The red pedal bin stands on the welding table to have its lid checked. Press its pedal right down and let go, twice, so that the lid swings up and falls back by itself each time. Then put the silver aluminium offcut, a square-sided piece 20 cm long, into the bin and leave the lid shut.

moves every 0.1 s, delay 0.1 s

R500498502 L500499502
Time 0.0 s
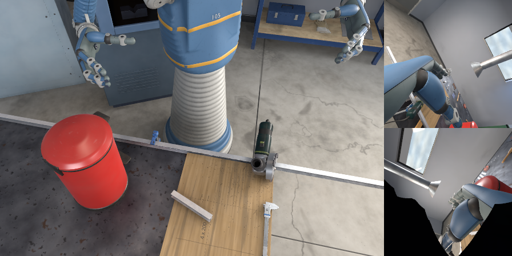C551 R430661462589496455456511411153t526483696i537667699m507668700r478668694e430574516 L626652482411507455455475585154t526517696i537333699m507332700r478331694e668597640

R500498502t511506502i500505498m500501500
Rt559542501i503524489m500514498r499506498
Rt592589480i506545473m500536493r498519493
Rt582629447i509554461m501555481r494546477
Rt518637425i507537470m501558468r494546474
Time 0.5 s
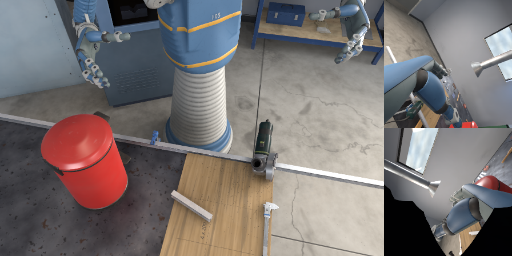C551 R430661462589496455455512411128t605541690i541697684m507694696r477681689e430574516 L626652482411507455454475585154t526517696i537333699m507332700r478331694e668597640

Rt473600441i504520481m501532478r494538472
Rt470548471m500516485r497514488 L500498503
Rt485512494i499503497m500505495
Rt496486512i489467525m499466522r501481515
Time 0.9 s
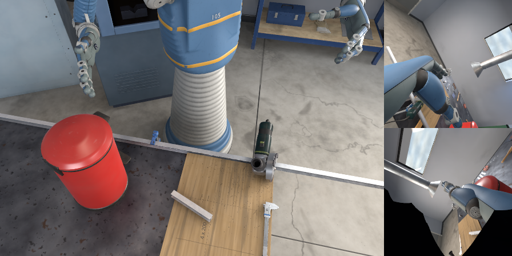C551 R430661462589496455455512411043t599661621i546722663m508739668r470726661e430574516 L626652482411507455455475585154t526517696i537333699m507332700r478331694e668597640

Rt488465520i485412542m499381526r504415531
Rt472443517i488372533m502339473r509355493
Rt452431499i496399511m504378432r510368439
Rt454444489i500445496m504448435r508429421
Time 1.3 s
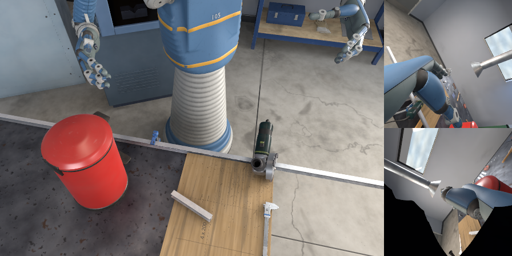C551 R430661462589496455456512411000t577619642i530617706m508594673r476604679e430574516 L626652483411507455454475585154t526517696i537333699m507332700r478331694e668597640

Rt469465488r503482453
Rt488488492m500497489
Rt496497497i501496499m500499492r500499492
R499506502500501502500t498498499i501493498m500500494
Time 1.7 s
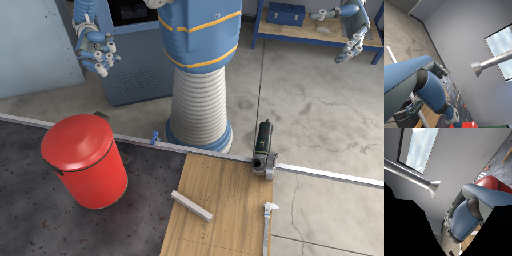C551 R430661462589496455456512411000t540573630i530585701m510570624r481564613e430574516 L626652483411507455454475585154t526517696i537333699m507332700r478331694e668597640

R497517501501502505500t497498499i501493498
R494532499501504510500
R491546498502506513500
R489556497503507516500i500499500
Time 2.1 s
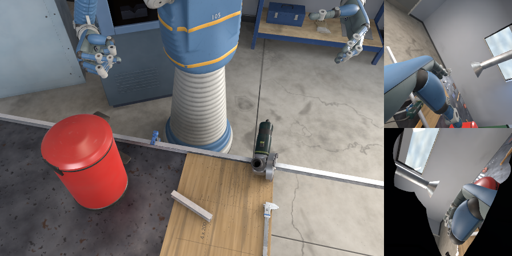C551 R429668461588502452452509412000t537571629i532578699m511570620r481565607e428578512 L626652483411507455454475585154t526517696i537333699m507332700r478331694e668597640

R488561497503508518500
R488563497504509520500e495533470
R489563497504509521500e497533471
R489563497504510521500e498533473
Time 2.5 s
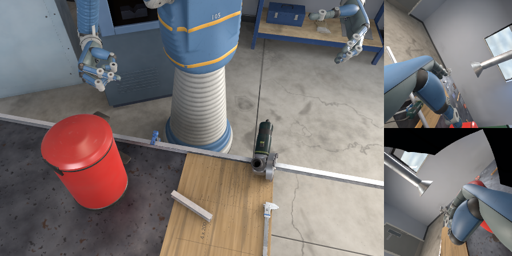C551 R424689458581520445444501417000t537571629i532578699m511570620r481565607e423589502 L626652483411507455454475585154t526517696i537333699m507332700r478331694e668596640

R490564497505510522500
R490564497505510522500 L501499502
R490564496505510522500
R490563496505510523500
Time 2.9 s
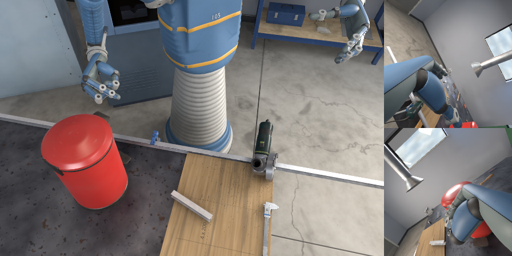C551 R420712456568540439437490423000t537570629i532578699m511570620r481565607e420601495 L626652483411507455454475585154t526517696i537333699m507332700r478331694e668597640

R491562496505510523500
R492561496505510523500
R493560497505510523500
R493559497505510523500e498541481
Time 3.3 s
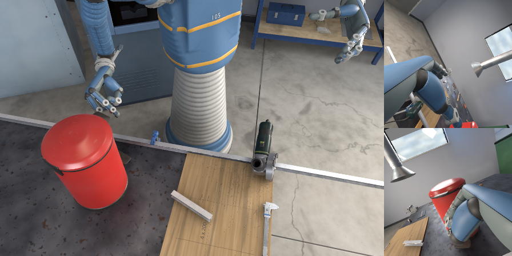C551 R416733454549557434433476430000t537570629i532578699m511570620r481565607e417614488 L626652482411507455454475585154t526517696i537333699m507332700r478331694e668597640

R493557496505510523500e499543482
R494556496505510523500e500545483
R494556496505510523500e500548484
R495551497505509521500
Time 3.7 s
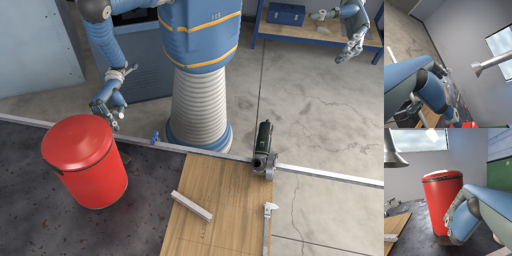C551 R412753452524569432433462437000t537570629i532577699m511570620r481565607e414630483 L626652483411507455454475585154t526517696i537333699m507332700r478331694e668597640

R496543498505508518500
R497530499504505512500
hold
hold
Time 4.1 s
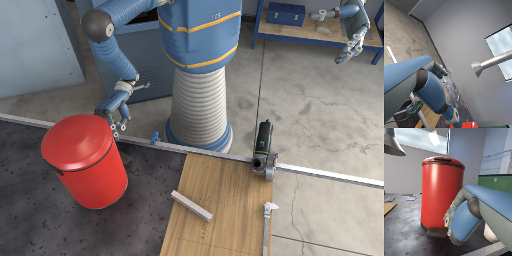C551 R409768450504575433436451441000t537570629i532577699m511570620r481565607e414642480 L626652482411507455454475585154t526517696i537333699m507332700r478331694e668597640

hold
R500498501501500500500
hold
hold
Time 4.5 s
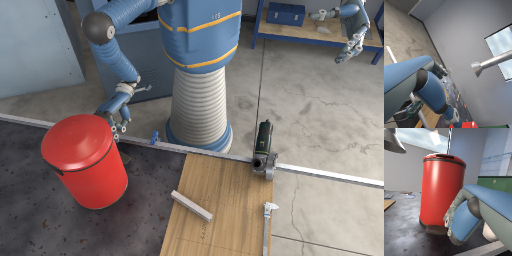C551 R409769451503576435436451440000t537570629i532577699m511570620r481565607e415642480 L626652483411507455454475585154t526517696i537333699m507332700r478331694e668597640

hold
R500498502
hold
R500497503
R501496503
hold
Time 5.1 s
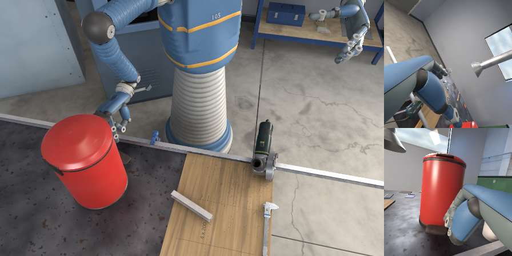C551 R409769451503576435436451440000t537570629i532577699m511570620r481565607e415641480 L626652483411507455455475585154t526517696i537333699m507332700r478331694e668597640

hold
hold
R502507493
R504516484
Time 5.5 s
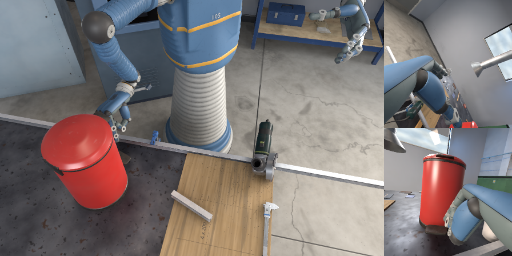C551 R410769450503576435436451440000t537570629i532577699m511570620r481565607e415641480 L626652483411507455455475585154t526517696i537333699m507332700r478331694e668597640

R506525475
R507529473
R506529480500499500500
R504527488
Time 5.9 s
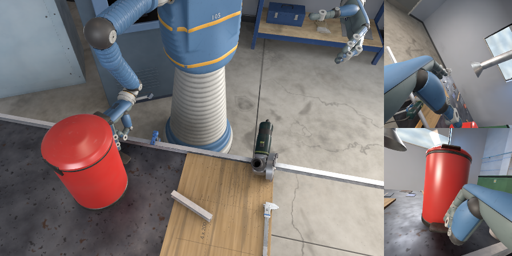C551 R411778442503575434436451441000t537570629i532577699m511570620r481565607e416649479 L626652482411507455454475585154t526517696i537333699m507332700r478331694e668597640

R502524496
R501521500
R500519502
R500521502
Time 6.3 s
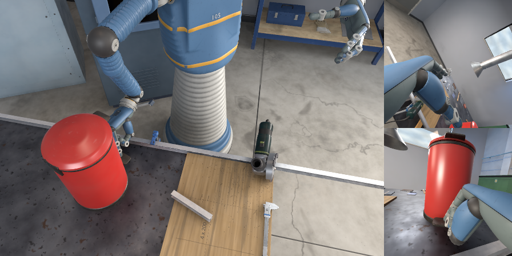C551 R412784441503574433437450441000t537570629i531580699m511570620r481565607e416656478 L627652483411507455454475585154t526517696i537333699m507332700r478331694e668597640

R499526501
R498527500i501495499
R498523499i501494498
Ri501493498
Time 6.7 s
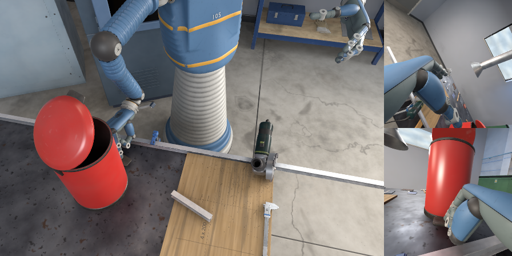C551 R412789441503574432437449442000t537570629i532580699m511570620r481565607e417662478 L627652483411507455455475585154t526517696i537333699m507332700r478331694e668597640

Ri500493498 L498498501
R499506501
Ri500493498
hold
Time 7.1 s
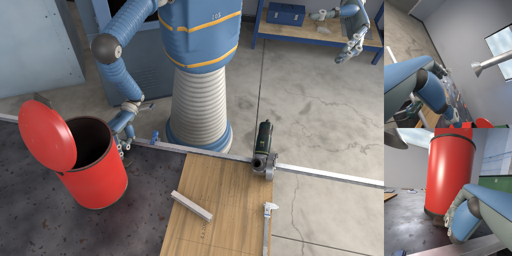C551 R412790440503574433437449441000t537570629i531579699m511570620r481565607e417662478 L627652483411507455454475585154t526517696i537333699m507332700r478331694e668597640

R499504502i501493498 L499498501
R499492501i501491497
R499478501
R499467502i501492497
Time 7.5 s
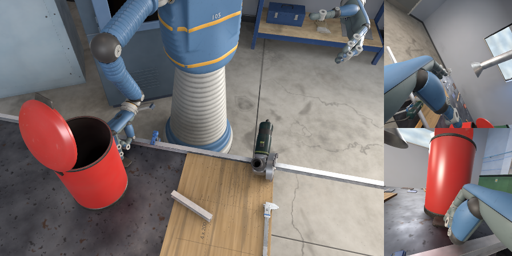C551 R412789440504575434437451440000t537570629i532575698m511570620r481565607e417659478 L626652482411507455454475585154t526517696i537333699m507332700r478331694e668597640

R500463502
R501473503i500497499
hold
R500494501i500502501
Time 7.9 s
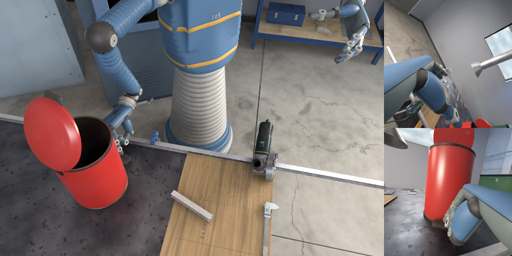C551 R412780441504576435437452440000t537570629i532574697m511570620r481565607e416649479 L627652483411507455455475585154t526517696i537333699m507332700r478331694e668597641

Ri500503501
hold
R500497502
hold
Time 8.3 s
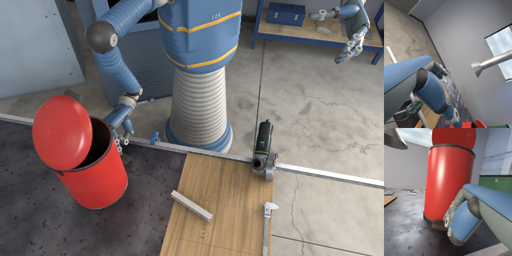C551 R412780440504576435436451440000t537570629i532576698m511570620r481565607e416650479 L626652482411507455455475585154t526517696i537333699m507332700r478331694e668597640

hold
hold
R500498501
hold
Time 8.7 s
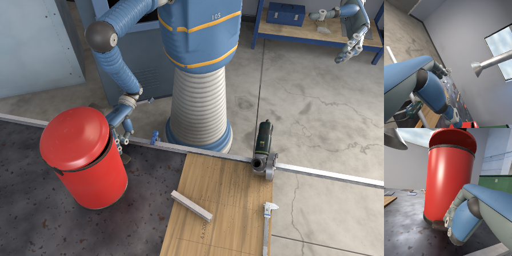C551 R412780441504575434436451440000t537570629i532576698m511570620r481565607e416650479 L626652483411507455454475585154t526517696i537333699m507332700r478331694e668597640

hold
hold
R500505502500501500500
R500513502
R500518501
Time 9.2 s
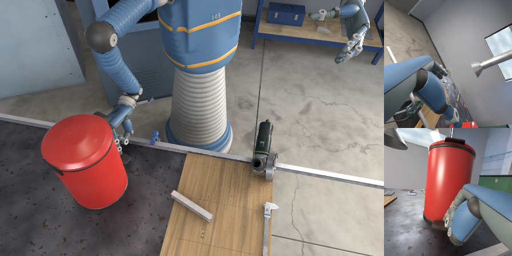C551 R412781441504575434436451440000t537570629i532576698m511570620r481565607e416651478 L626652483411507455454475585154t526517696i537333699m507332700r478331694e668597640

R500519501
R500517502
R500522502501500500500i499500500
R499525501
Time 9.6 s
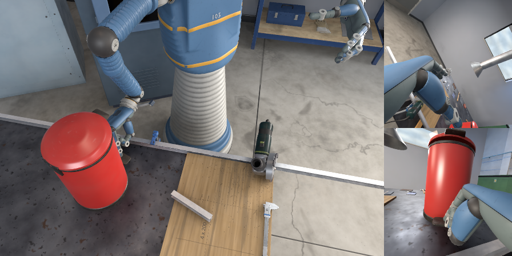C551 R412785441503574433436450442000t537570629i532579699m511570620r481565607e416658478 L627652483411507455455475585154t526517696i537333699m507332700r478331694e668597640

R498526500i499497499
R497522500
Ri500495498
Ri500495498
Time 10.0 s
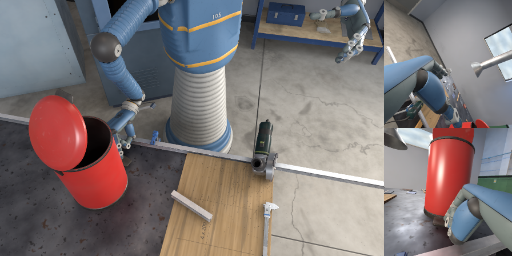C551 R412790441503574432436449442000t537570629i531580699m511570620r481565607e417663478 L627652483411507455454475585154t526517696i537333699m507332700r478331694e668597640

Ri500495498 L499498502
R498508501i500496499
Ri500497499
R498506500i500496499
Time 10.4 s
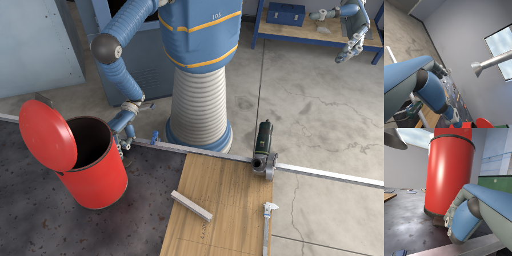C551 R412790441503574432436449442000t537570629i531580699m511570620r481565607e417663478 L627652483411507455454475585154t526517696i537333699m507332700r478331694e668597640

R498495500i501493498
R498482500
R498468501i501491497
R500456503500501499500
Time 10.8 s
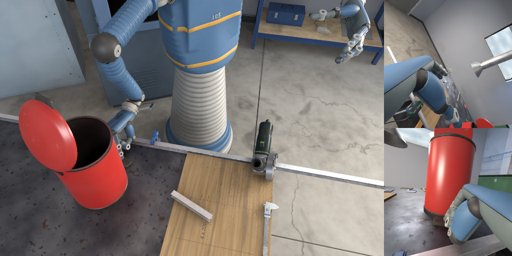C551 R412788440503575434436451441000t537570629i532576698m511570620r481565607e416657478 L626652482411507455455475585154t526517696i537333699m507332700r478331694e668597640

R503452506496506498500
R506453508492511496500i500499500
R508459509488515494500i500501500 L501499502
R509465509486517494500i500502501 L500499501
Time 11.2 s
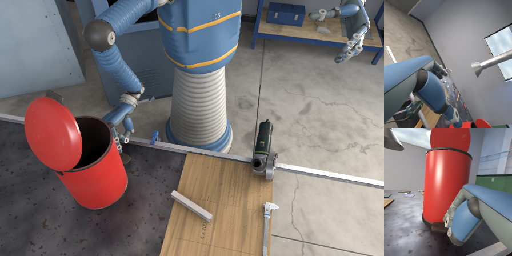C551 R412774442501573431431451447000t537570629i532576698m511570620r481565607e413647480 L627652483411507455455475585154t526517696i537333699m507332700r478331694e668597641

R508469509485518493500
R508471510485518493500
R507471510486518493500e495515501
R507472508487517493500e523503490
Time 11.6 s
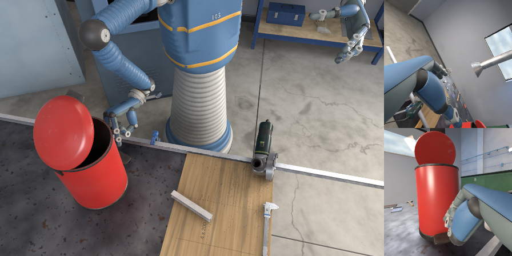C551 R414764444490562422418450470000t537570629i532577698m511570620r481565607e408651482 L626652482411507455455475585154t526517696i537333699m507332700r478331694e668597640

R507471506487516493500e548491482
R508469504486516493500e559485480
R507467503486518493500e554480484
R506465502486519494500e541481490
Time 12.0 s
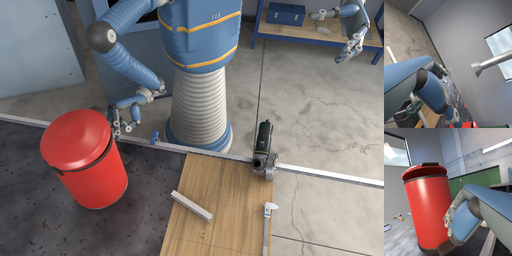C551 R416754445480552417411455493000t537570629i532577698m511570620r481565607e421648477 L627652483411507455454475585154t526517696i537333699m507332700r478331694e668597640

R505465501487520494500e532479494
R504465500487520494500e525478497
R504464499487520493500e524474499
R504464498486519493500e523472500
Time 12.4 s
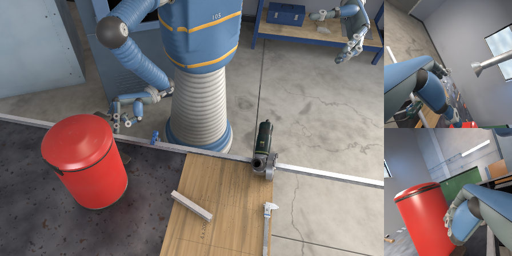C551 R416743445466541416409462519000t537570629i532577698m511570620r481565607e429640476 L626652483411507455455475585154t526517696i537333699m507332700r478331694e668597641

R504463497486519493500e521470502
R503462496486519493500e522469503
R502463496487519494500e522468504
R502466496488517494500e524468505
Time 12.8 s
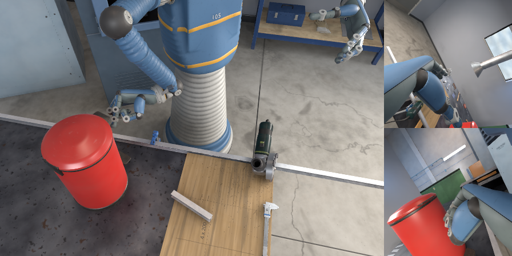C551 R416732444451533419413475542000t537570629i532577698m511570620r481565607e434630477 L627652483411507455455475585154t526517696i537333699m507332700r478331694e668597641

R502474497491513496500e520476504
Re515486502
hold
R500496501
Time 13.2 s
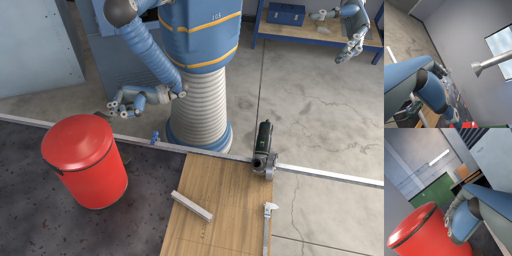C551 R416724443442528424419483555000t537570629i532577698m511570620r481565607e438624478 L627652483411507455455475585154t526517696i537333699m507332700r478331694e668597641

R500497502499500500500
hold
hold
R496490495e510490502
R493482489e516478506
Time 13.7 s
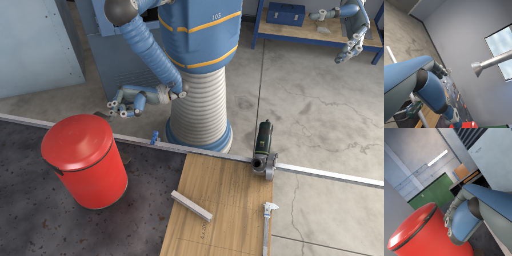C551 R416724443442527423419483556000t537570629i532577698m511570620r481565607e439623479 L626652483411507455455475585154t526517696i537333699m507332700r478331694e668597641

R492474487e521468510
R493471489e524465512
R496469494501500499500e526463515
R498468497e529461517
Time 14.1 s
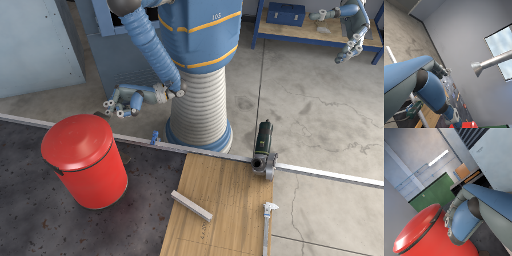C551 R414717438442527423418484555000t537570629i532577698m511570620r481565607e445611483 L626652482411507455455475585154t526517696i537333699m507332700r478331694e668597641

R497464497502501499500e533457521
R495458493502501499500e524456525
R492451488502501498500e507455529
R490447484503501498500e491457532
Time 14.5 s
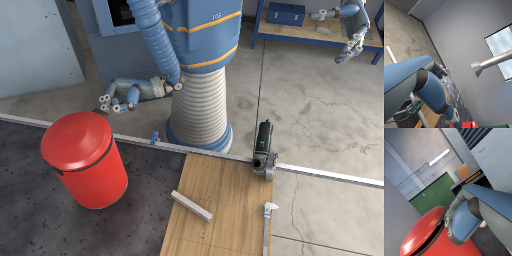C551 R412706436443530423418484554000t537570629i532577698m511570620r481565607e451596491 L627652483411507455455475585154t526517696i537333699m507332700r478331694e668597641

R487442481503501498500i499500500e481458534
R486439479504501498500
R484437477503501498500
R483437474503501498500
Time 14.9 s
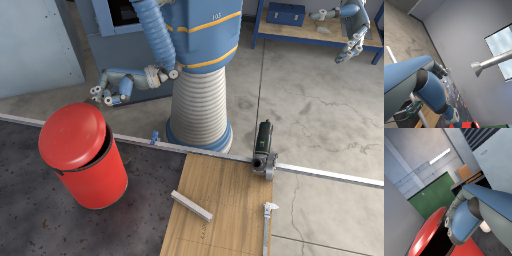C551 R409689430444535425418484554000t537570629i532577699m511570620r481565607e442582504 L626652483411507455455475585154t526517696i537333699m507332700r478331694e668597641

R480439471503500498500
R479441468503500498500
R476445465503500498500
R475449461502500498500
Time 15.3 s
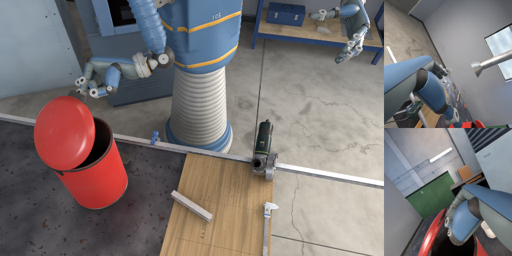C551 R402670420445541427417484554000t537570629i532577699m511570620r481565607e434573515 L626652483411507455455475585154t526517696i537333699m507332700r478331694e668597640

R473454459502500498500
R472459456502499498500
R471465455502499498500
R471471455502499499500
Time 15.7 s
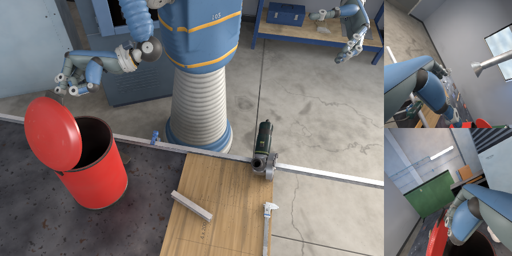C551 R393657406446547430417485554000t537570629i532577699m511570620r481565607e429573518 L626652483411507455454475585154t526517696i537333699m507332700r478331694e668597641

R471477456502499499500
R473482458502499499500
R475486461
R478489466500498499500
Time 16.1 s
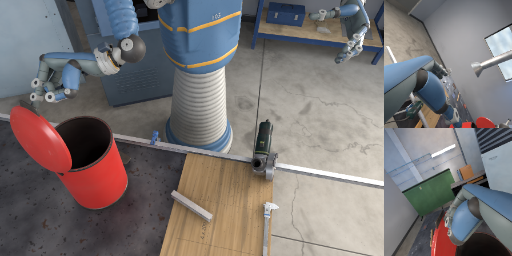C551 R384650391447551432417485554000t537570629i532577699m511570620r481565607e426577513 L626652482411507455454475585154t526517696i537333699m507332700r478331694e668597641

R486493478500498500500
R493495490
Ri500499500
hold
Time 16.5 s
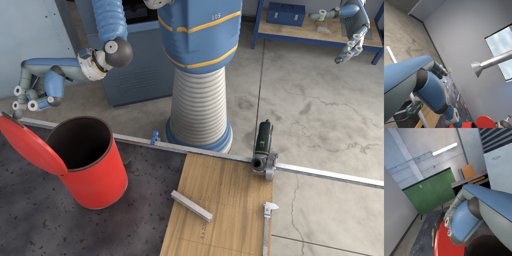C551 R379648383448553433416485553000t537570629i532577699m511570620r481565607e425580511 L626652482411507455454475585154t526517696i537333699m507332700r478331694e668597641

hold
hold
hold
hold
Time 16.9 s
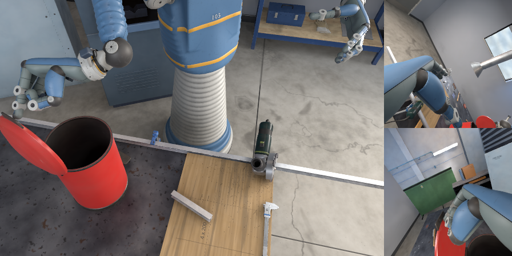C551 R379648383449552432416485552000t537570629i532577698m511570620r481565607e425580511 L627652483411507455454475585154t526517696i537333699m507332700r478331694e668597641

R500499501
hold
R501498502
hold
hold
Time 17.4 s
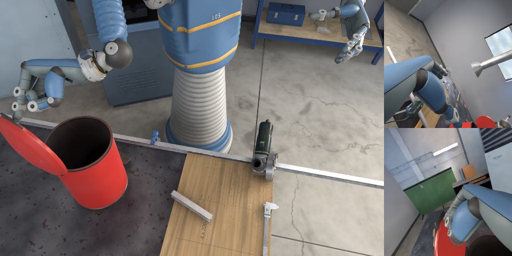C551 R379649383449552432416485552000t537570629i532577698m511570620r481565607e425580510 L626652483411507455455475585154t526517696i537333699m507332700r478331694e668597641

R508498516
R516498530
R527498546
R536499555500498500500
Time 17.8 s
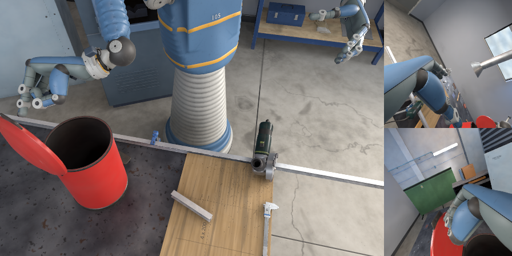C551 R383649390449552431416485552000t537570629i532577698m511570620r481565607e425576515 L626652482411507455455475585154t526517696i537333699m507332700r478331694e668597641

R545506553501494499500
R551515544503489499500e502485520
R555525526504483498500
R555532511505479497500
